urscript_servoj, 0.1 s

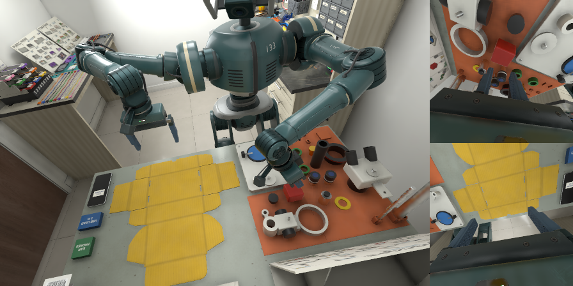R joints 1 109 15 123 -65 92 -144, 320 -358 246, 0 0 -100, 0 -100 0, 110. L joints 101 1 -111 78 -82 97 -7, 460 37 103, -1 43 -90, -99 -16 -7, 35. Torso joints 403. Base. Camera 775 -187 667, -69 0 -73, 15 98 -14
servoj([0.0168, 1.9029, 0.2669, 2.1506, -1.1384, 1.6139, -2.5105]) # right
rq_move(0) # right
servoj([1.7564, 0.0172, -1.9395, 1.3550, -1.4233, 1.6914, -0.1243]) # left
rq_move(173) # left
set_torso([0.403])
set_base([0.000, 0.000, 0.0000])

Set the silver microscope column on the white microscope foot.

servoj([1.8267, 0.1715, -1.9143, 1.4074, -1.3980, 1.6784, 0.0952]) # left
rq_move(152) # left
set_base([0.000, 0.000, -0.0001])
